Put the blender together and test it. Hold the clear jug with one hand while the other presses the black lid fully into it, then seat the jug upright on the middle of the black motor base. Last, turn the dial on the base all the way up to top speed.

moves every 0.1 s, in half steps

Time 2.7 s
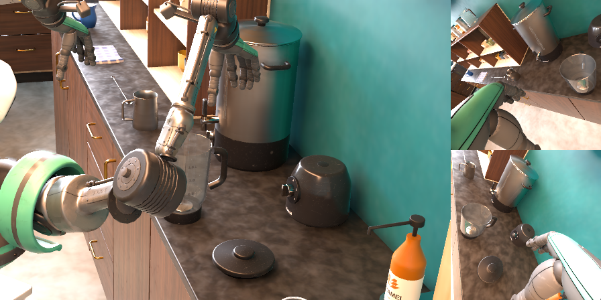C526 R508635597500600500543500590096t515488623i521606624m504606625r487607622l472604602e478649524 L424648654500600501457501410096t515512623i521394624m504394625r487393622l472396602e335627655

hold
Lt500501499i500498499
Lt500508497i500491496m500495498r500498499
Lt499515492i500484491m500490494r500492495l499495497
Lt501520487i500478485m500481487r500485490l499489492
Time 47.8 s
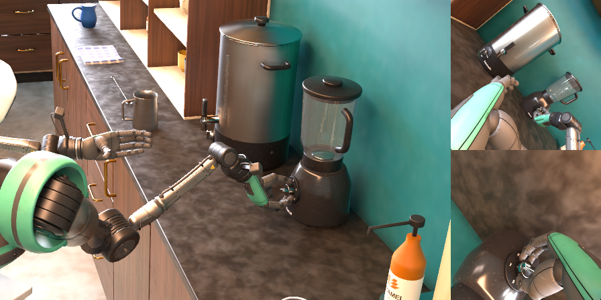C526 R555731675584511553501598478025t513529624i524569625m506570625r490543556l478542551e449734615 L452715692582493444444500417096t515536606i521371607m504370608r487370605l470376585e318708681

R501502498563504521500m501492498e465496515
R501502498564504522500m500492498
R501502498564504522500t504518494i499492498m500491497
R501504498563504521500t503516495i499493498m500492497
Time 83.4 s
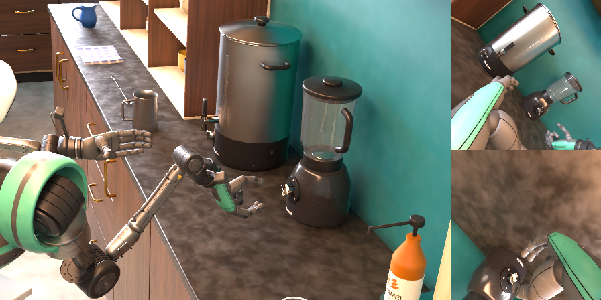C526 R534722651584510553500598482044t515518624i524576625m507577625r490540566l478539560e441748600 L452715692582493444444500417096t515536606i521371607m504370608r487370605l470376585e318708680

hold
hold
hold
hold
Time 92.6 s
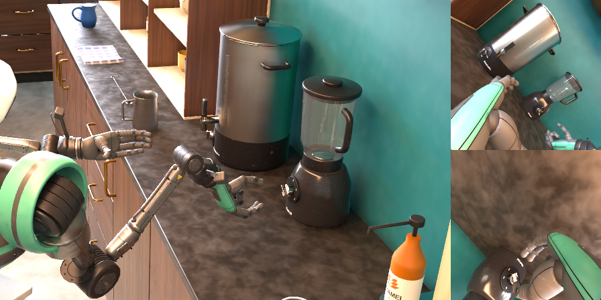C526 R534722651584510553500598482044t515518624i524576625m507577625r490540566l478539560e441748600 L452715692582493444444500417096t515536606i521371607m504370608r487370605l470376585e318708680

hold
hold
hold
hold
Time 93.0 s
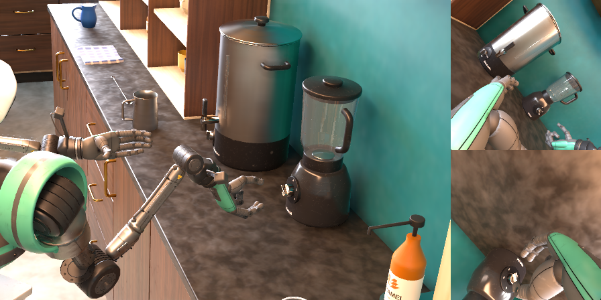C526 R534722651584510553500598482044t515518624i524576625m507577625r490540566l478539560e441748600 L452715692582493444444500417096t515536606i521371607m504370608r487370605l470376585e318708680

hold
hold
hold
hold
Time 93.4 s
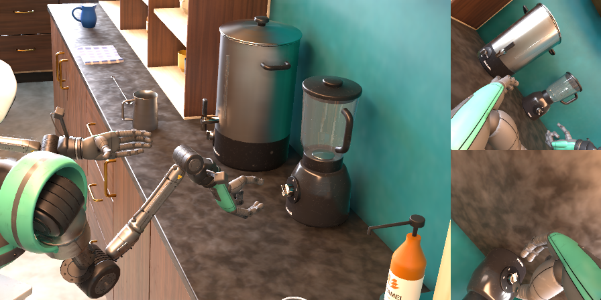C526 R534722651584510553500598482044t515518624i524576625m507577625r490540566l478539560e441748600 L452715692582493444444500417096t515536606i521371607m504370608r487370605l470376585e318708680

hold
hold
hold
hold
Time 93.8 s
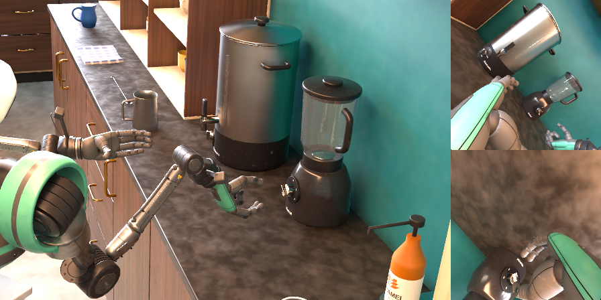C526 R534722651584510553500598482044t515518624i524576625m507577625r490540566l478539560e441748600 L452715692582493444444500417096t515536606i521371607m504370608r487370605l470376585e318708680

hold
hold
hold
hold
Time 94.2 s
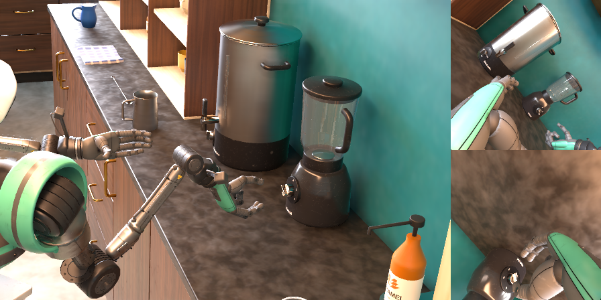C526 R534722651584510553500598482044t515518624i524576625m507577625r490540566l478539560e441748600 L452715692582493444444500417096t515536606i521371607m504370608r487370605l470376585e318708680

hold
hold
hold
hold
